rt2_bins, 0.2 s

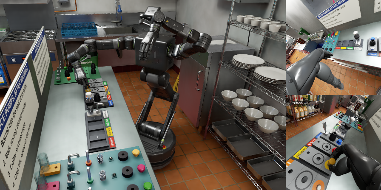R 519 -272 982, -18 15 -97, 64 77 -1, 18, tips 14 31 124, 24 64 125, 6 64 125, -10 43 56, -22 42 51. L 439 166 1274, 0 0 -100, -100 0 0, 96, tips 15 12 123, 21 -106 124, 4 -106 125, -13 -107 122, -28 -104 102. Base. Camera 1510 761 1705, -75 -43 -50, -50 86 2

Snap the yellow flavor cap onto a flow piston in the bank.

0 128 128 127 128 128 128 246 128 128 128 128 128 128 128 128 128 128 128 128 128 128 128 128 128 128 128 128 128 0 128 128 128 128 128 128 128 128 128 128 128 128 128 128 128 128 128 128
